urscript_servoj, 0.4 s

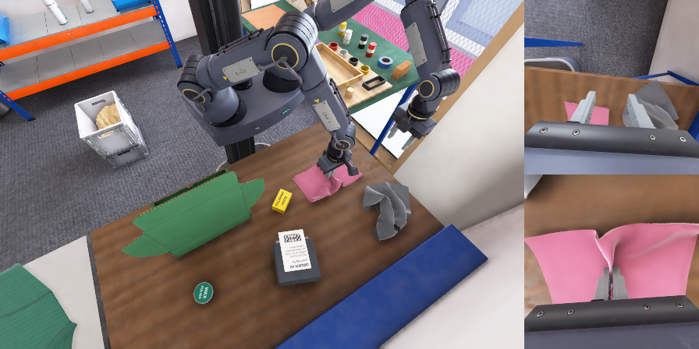R joints -36 70 -13 87 -8 33 46, 458 44 14, 1 1 -100, -15 -99 -1, 3. L joints 12 45 14 82 -35 58 -78, 549 248 141, 0 -1 -100, 99 -11 0, 50. Torso joints 573. Base. Camera 686 -413 784, -43 29 -86, 61 79 -4
servoj([-0.6265, 1.2197, -0.2295, 1.5231, -0.1468, 0.5801, 0.8050]) # right
rq_move(248) # right
servoj([0.2099, 0.7908, 0.2380, 1.4297, -0.6166, 1.0136, -1.3684]) # left
rq_move(139) # left
set_torso([0.573])
set_base([0.000, 0.000, 0.0000])

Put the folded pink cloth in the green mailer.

servoj([-0.6616, 1.1175, -0.2327, 1.5645, -0.1434, 0.6509, 0.8086]) # right
rq_move(255) # right
servoj([0.2101, 0.7896, 0.2381, 1.4309, -0.6165, 1.0133, -1.3684]) # left
set_base([0.000, 0.000, 0.0002])
